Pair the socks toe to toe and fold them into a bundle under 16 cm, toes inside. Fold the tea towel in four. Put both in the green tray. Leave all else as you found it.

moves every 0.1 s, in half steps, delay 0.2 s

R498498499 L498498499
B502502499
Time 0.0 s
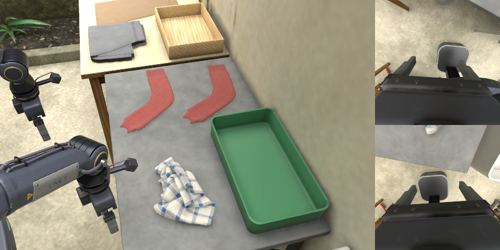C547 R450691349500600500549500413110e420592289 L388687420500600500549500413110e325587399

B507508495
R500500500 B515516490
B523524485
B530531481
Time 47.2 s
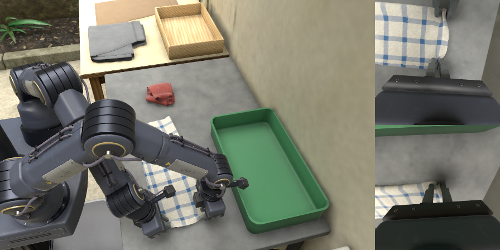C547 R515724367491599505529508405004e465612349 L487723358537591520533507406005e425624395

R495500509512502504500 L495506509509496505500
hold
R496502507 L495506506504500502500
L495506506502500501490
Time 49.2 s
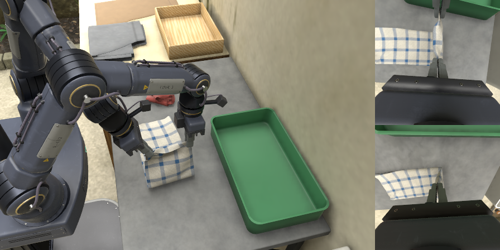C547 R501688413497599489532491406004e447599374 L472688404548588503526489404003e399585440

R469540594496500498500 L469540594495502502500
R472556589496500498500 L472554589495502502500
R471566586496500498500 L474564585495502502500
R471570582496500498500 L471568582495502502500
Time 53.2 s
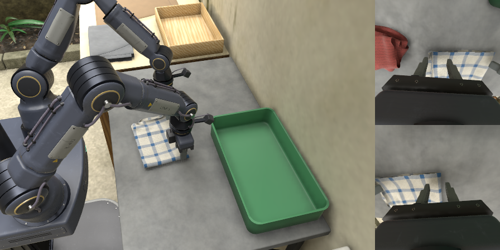C547 R497716418497600509532509406039e455605372 L483715463504599489531488406048e424604483

R499500497 L499500497
hold
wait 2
R502516501 L497516501500498500500
R505532503 L498532504
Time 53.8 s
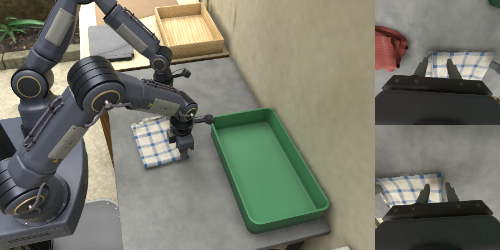C547 R497716418497600509532509406039e455605372 L483716463504599489531488406048e424604483

R507542504 L496542507
R507536504500498500487 L497536505498498499488
R503524506502498501500 L498522499496498498500
R497508510504500502474 L502508492495500497490
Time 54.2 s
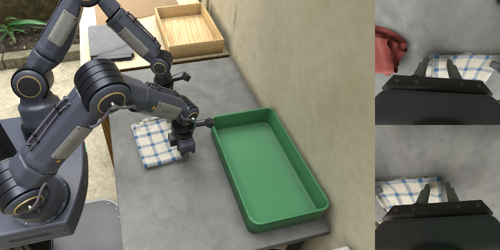C547 R498723418497600509532509406039e459610375 L483722464504599489532488406048e428607484

R492502516510500503500 L502502488493500496500
R493502514512500504491 L503502486488500496490
R494502511513500505493 L503502486483500493490
R494502512512500504494 L504502484479500493490
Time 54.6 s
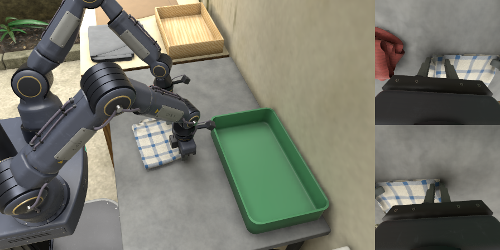C547 R498724421496599513533513406011e461611374 L483724463506599485533484407037e428609486

R493502510508500502495 L506506480479500493490
R493504510504500502495 L506508480481500493490
R495502506 L505508482488500494490
L504510484493502496490
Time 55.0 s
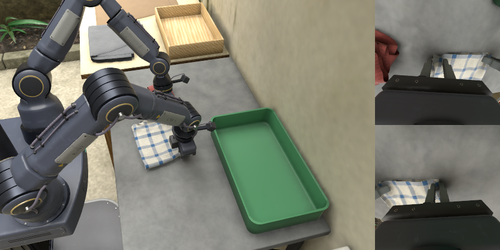C547 R497724422494598518532519407010e462612371 L484723461510595472532470410030e425611493

L504512484496502498490
L503510486496500498490
L503508490496500498490
L503508490496500498490
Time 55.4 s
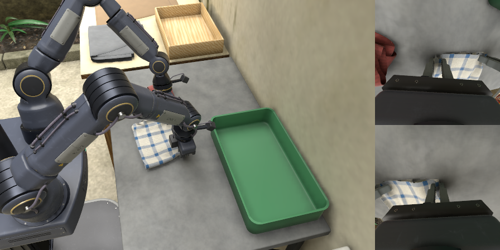C547 R497724423494598518532519407010e462612372 L484723460511595471532469410020e426611493

L502508492496502498490
L502508488496502498491
L501506494496500498494
L501506494498500499494
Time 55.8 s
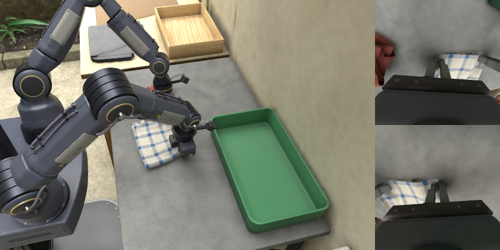C547 R497724423493598518532519407010e462612372 L484724459511595470531468410013e426612493

L501506494498500499494
hold
L497506496500500500495
R497500501503500499500 L497504496500500500495
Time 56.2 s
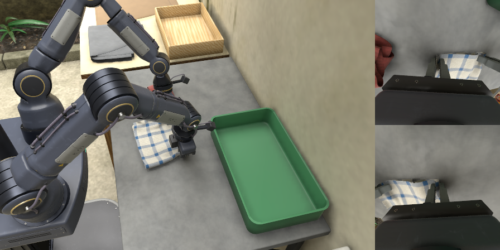C547 R497724423493598518532519407010e462612372 L484724459511595469531467411010e426612494

R492486498504500497500 L493490496504500497495
R487466495507500495500 L486470497507500495500
R480436490508500493500 L478438495513500493500
R475420487506500492500 L471420494513500493500
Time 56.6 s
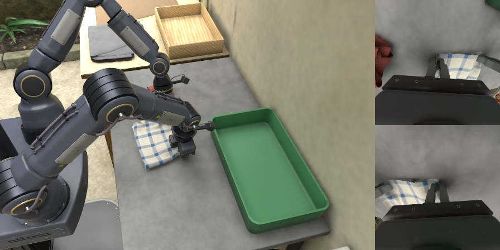C547 R496723423495598520532521408009e460609369 L484723459512595471531468410009e424609492

R477424488506500492500 L473422495512500495500
R480438490506500492500 L479438498510498494500
R489464494 L488464498
L494486499503500499500
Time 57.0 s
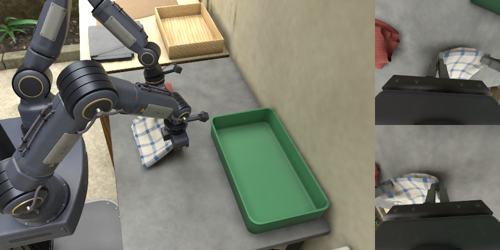C547 R492707420501597526534524409009e450599361 L478706458517596479530475408007e412598486

hold
hold
hold
R500476496499502497500 L502476496503504499500
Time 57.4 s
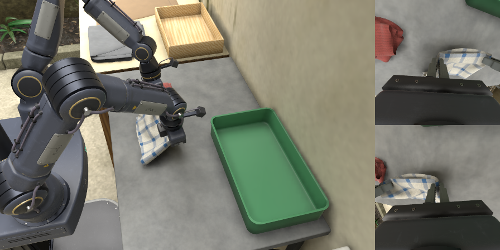C547 R491705420501597526534524409009e449598361 L478705458518596481530476408007e410597486

R505452496500506496500 L507452495504506497500
R508426493499508493500 L510424494505506496500
R511410492499508493500 L510408494505506496500
R513398493498506495500 L513396493505508496500
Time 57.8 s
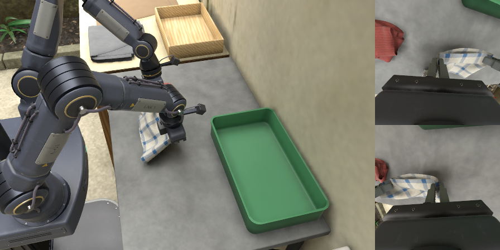C547 R492696419505596526532523408009e444595358 L479696457519597482527477406007e406594484

R515396492500506496500 L516396490503508495500
R527398487500506496500 L529398488503506495500
R540406480499508493500 L544406480505506496500
R563434470500504491500 L568434472504504493500
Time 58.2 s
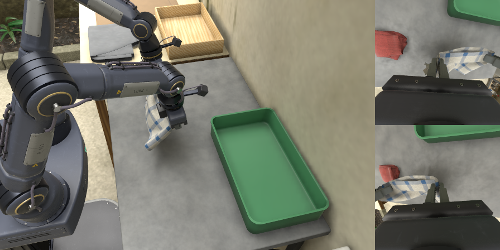C547 R496675418510596525528522407009e437590353 L483674456522596483521479405007e399591482

R583460462501502489500 L588462465503502490500e565518491
R595482457504500488500 L599484461504500488500
R596492458504500488500 L601494462502500488500
R597496456502500488500 L600498459502500488500
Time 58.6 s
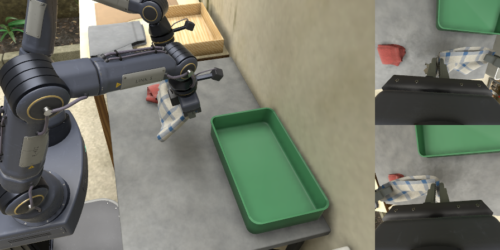C547 R510665412516595525527520406009e439591352 L498665450526595485518480404007e411594479

R597498456503500486500 L602498460503500486500
R595498455503500486500 L601498462505500487500
R595502455503500486500 L601502462505500487500
R586524461502502488500 L593522465502500488500
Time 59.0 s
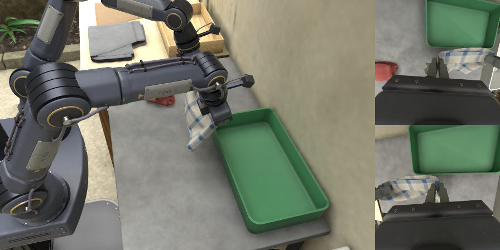C547 R531665402524593528530520407009e448597352 L520664442534593487516480403007e427601472

R575550464501502489500 L581546470502498488500
R542578479503500490500 L549576483503498490500
R517596489502500492500 L522598491503500490500
R510604498501500494500 L512608502502500492500
